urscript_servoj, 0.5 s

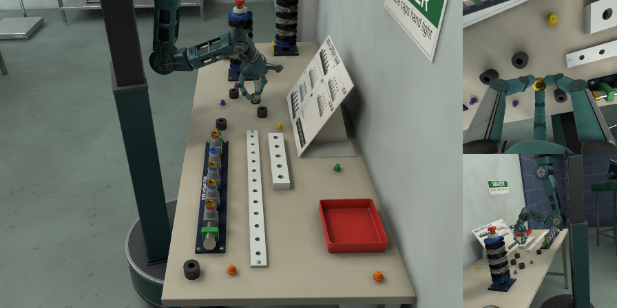R joints 23 -18 131 31 -85 134, 310 -35 110, 0 1 -100, -88 -47 -1, 19, tips 0 -18 152, 15 9 152, -15 9 152. Torso joints 774. Base. Camera -111 -1436 895, 19 79 -58, 97 -25 -3
servoj([0.3961, -0.3221, 2.2811, 0.5329, -1.4837, 2.3380])
rq_move(223)
set_thumb([0.000, -0.018, 0.152])
set_index([0.015, 0.009, 0.152])
set_middle([-0.015, 0.009, 0.152])
set_torso([0.774])
set_base([0.000, 0.000, 0.0000])

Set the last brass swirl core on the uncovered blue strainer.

servoj([1.1574, -0.3400, 2.3930, 0.6531, -1.7210, 2.1555])
rq_move(248)
set_thumb([0.000, -0.008, 0.147])
set_index([0.004, 0.002, 0.146])
set_middle([-0.002, 0.000, 0.144])
set_base([0.000, 0.000, -0.0002])
